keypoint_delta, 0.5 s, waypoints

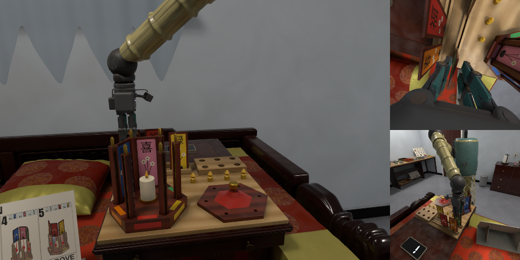R -216 220 763, 0 100 0, 15 0 -99, 24. Base. Camera 599, 0 25 97, 100 1 0

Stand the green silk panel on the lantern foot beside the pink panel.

R500500500504500477496500524
